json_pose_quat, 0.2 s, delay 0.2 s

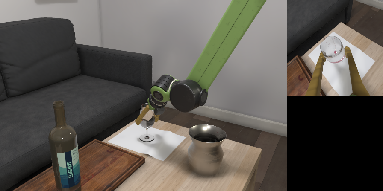R 735 483 98, 62 11 -78, 17 -99 -1, 67. Camera -314 709 632, 91 -18 -37, -20 -98 0
{"arm": {"position": [0.735, 0.483, 0.098], "rotation": [0.031, -0.939, -0.079, -0.333], "gripper": 0.067}}

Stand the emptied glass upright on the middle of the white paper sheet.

{"arm": {"position": [0.735, 0.483, 0.091], "rotation": [0.031, -0.939, -0.079, -0.332], "gripper": 0.057}}
